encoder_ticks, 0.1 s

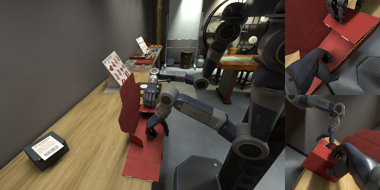R joints 23 20 -23 74 74 -92 -88, 436 -49 874, -1 49 -87, -1 87 49, 53, tips 15 13 124, 21 80 126, 4 81 125, -13 81 122, -27 83 109. L joints -18 2 2 105 -1 -90 5, 370 113 825, -35 7 -94, -92 18 35, 45, tips 15 -14 124, 21 -72 125, 4 -76 124, -12 -80 122, -28 -81 109. Torso joints 636. Base. Camera 334 584 1317, 21 -84 -49, -97 -22 -4
2306,2274,1781,2891,2889,1003,1043,53,15,13,124,21,80,126,4,81,125,-13,81,122,-27,83,109,1841,2068,2072,3237,2033,1025,2100,45,15,-14,124,21,-72,125,4,-76,124,-12,-80,122,-28,-81,109,636,0,0,2048

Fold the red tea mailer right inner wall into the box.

2305,2276,1781,2888,2889,1004,1044,53,15,13,125,21,80,126,4,80,126,-13,81,122,-27,83,109,1842,2076,2072,3220,2031,1021,2099,56,14,-17,124,21,-90,126,4,-85,127,-13,-80,121,-28,-81,109,635,0,0,2048
